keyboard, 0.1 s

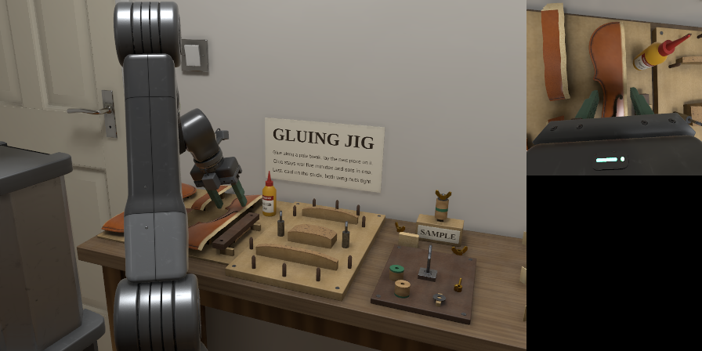R -86 458 1177, 33 90 28, 91 -22 -36, 58. Base. Camera 507, 0 31 95, 100 1 0

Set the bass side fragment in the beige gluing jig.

> d1 f6
